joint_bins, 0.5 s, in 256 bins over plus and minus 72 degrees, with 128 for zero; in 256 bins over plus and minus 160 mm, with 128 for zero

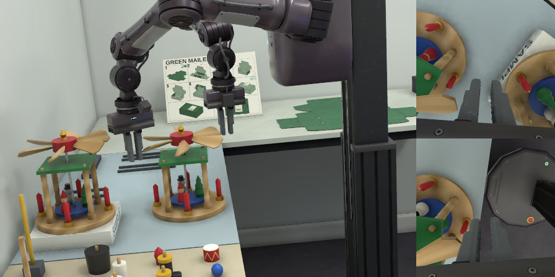R joints 89 30 -101 137 -83 -9 93, 270 -86 195, 1 0 -100, -97 -23 -1, 12. L joints 105 18 -121 87 -64 15 97, 520 89 194, 0 -1 -100, 88 47 0, 12. Torso joints 783. Base. Camera 336 1654 649, -1 -96 -26, -100 3 -9

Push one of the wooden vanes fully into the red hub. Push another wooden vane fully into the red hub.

129 127 127 127 129 129 128 27 128 128 128 128 128 128 128 29 127 128 128 128
